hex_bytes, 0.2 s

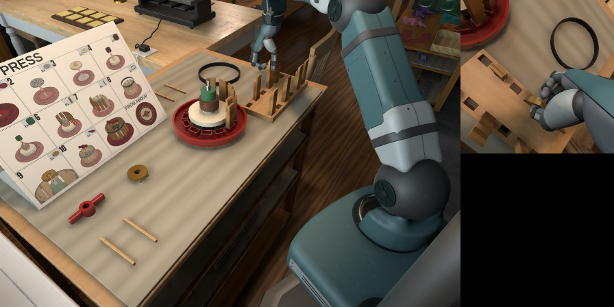R 147 466 904, 50 80 -33, -67 60 43, 5, tips 19 55 118, 23 74 96, 4 75 101. Base. Camera 572, 0 68 73, 100 0 0

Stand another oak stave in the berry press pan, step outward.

8F98AB63A8008708A4FFF800800800800800800800800800800800800
